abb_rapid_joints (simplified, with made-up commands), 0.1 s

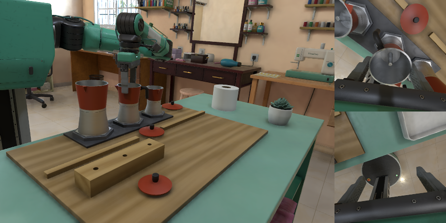R joints 108 52 -80 132 -65 100 -97, 380 -197 267, 1 0 -100, 0 -100 0, 110. L joints 67 70 -56 133 -87 105 -79, 405 316 153, -1 0 -100, 63 -77 0, 81. Torso joints 593. Base. Camera 1099 -144 337, -69 65 -31, 67 74 6
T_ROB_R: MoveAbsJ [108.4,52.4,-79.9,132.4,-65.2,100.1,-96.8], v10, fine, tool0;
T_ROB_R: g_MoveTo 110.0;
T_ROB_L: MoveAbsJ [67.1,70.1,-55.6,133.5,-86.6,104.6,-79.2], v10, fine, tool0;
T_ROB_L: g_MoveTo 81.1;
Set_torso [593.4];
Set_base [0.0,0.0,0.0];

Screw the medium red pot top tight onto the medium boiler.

T_ROB_R: MoveAbsJ [108.4,52.4,-79.9,132.4,-65.3,100.1,-96.8], v10, fine, tool0;
T_ROB_L: MoveAbsJ [67.4,70.5,-56.1,133.8,-87.0,103.9,-106.3], v20, fine, tool0;
T_ROB_L: g_MoveTo 71.9;
